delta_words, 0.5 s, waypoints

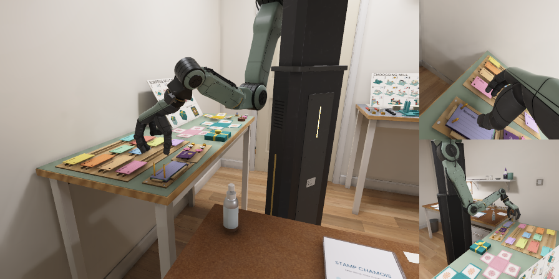R -176 252 723, 0 100 1, -93 0 37, 60, tips 20 16 149, 31 95 150, 8 95 150, -13 48 78. Base. Camera 342, 0 30 95, 100 1 0

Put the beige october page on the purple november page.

R left 157 down 27 away 57 tipnear 1 close 1t500500500i500501500m500500500r500500502 B500500500
